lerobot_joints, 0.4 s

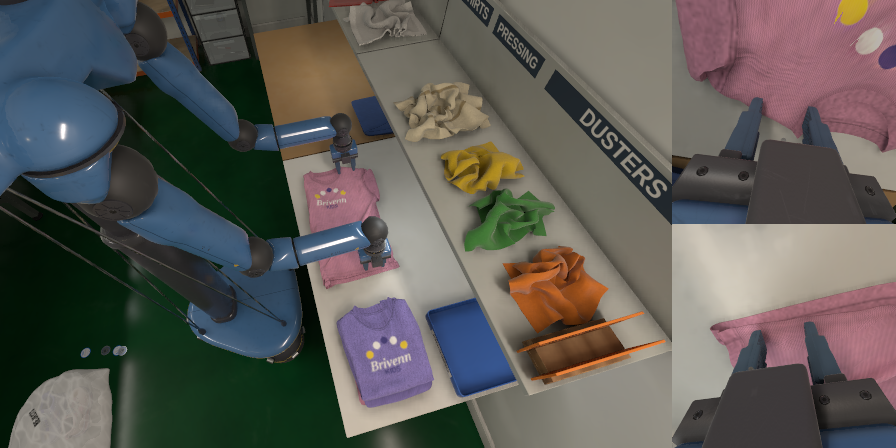R joints -3 14 76 0 -87 95, 538 -195 25, 7 0 -100, -100 3 -7, 45. L joints 0 16 75 0 -86 -92, 548 220 28, 8 0 -100, -100 3 -8, 47. Torso joints 760. Base. Camera 348 -592 1002, 9 50 -86, 97 -23 -3
{"right_j1.pos": -2.7, "right_j2.pos": 14.2, "right_j3.pos": 76.4, "right_j4.pos": -0.2, "right_j5.pos": -86.7, "right_j6.pos": 94.6, "right_grip.pos": 47, "left_j1.pos": 0.4, "left_j2.pos": 15.5, "left_j3.pos": 75.0, "left_j4.pos": -0.2, "left_j5.pos": -86.1, "left_j6.pos": -92.0, "left_grip.pos": 50, "t1.pos": 760.4, "forward.pos": 0.0, "left.pos": 0.0, "turn_left.pos": 0.0}

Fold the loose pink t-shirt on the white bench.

{"right_j1.pos": -2.7, "right_j2.pos": 14.8, "right_j3.pos": 73.8, "right_j4.pos": -0.2, "right_j5.pos": -85.2, "right_j6.pos": 95.0, "right_grip.pos": 47, "left_j1.pos": 0.4, "left_j2.pos": 16.0, "left_j3.pos": 72.5, "left_j4.pos": -0.1, "left_j5.pos": -84.4, "left_j6.pos": -92.3, "left_grip.pos": 47, "t1.pos": 760.4, "forward.pos": 0.1, "left.pos": 0.0, "turn_left.pos": 0.0}
